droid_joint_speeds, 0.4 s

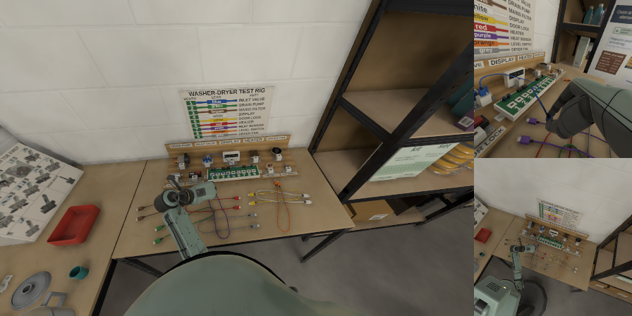R joints -20 7 114 -53 -104 95, 576 -14 918, 45 -12 -89, -1 -99 13, 1, tips 17 42 149, 21 70 151, 8 54 75, -13 52 67. Torso joints 635. Base. Head -17 46. Camera 107 -23 1617, 67 -20 -72, -29 -96 0

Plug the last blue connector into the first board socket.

[0.17, 0.25, -0.55, 0.06, 0.37, 1.12, 1.00, 0.000, 0.000, 0.000, 0.000, 0.000, 0.000, 0.000, 0.000, 0.000, 0.000, 0.000, 0.000, 0.000, 0.000, 0.000, 0.000, 0.00, 0.00]
